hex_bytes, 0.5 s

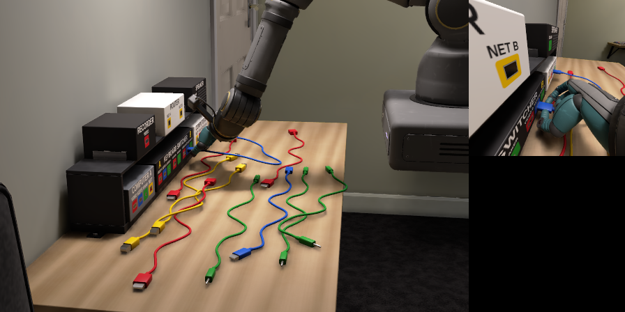R -94 378 1345, -66 73 19, 27 -1 96, 4, tips 13 28 89, 15 51 92, 5 38 52. Base. Camera 1165, 0 28 96, 100 1 0

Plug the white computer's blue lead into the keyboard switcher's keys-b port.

81D81481A800800800FFF8027F781080D7FF7FB800800800800800800
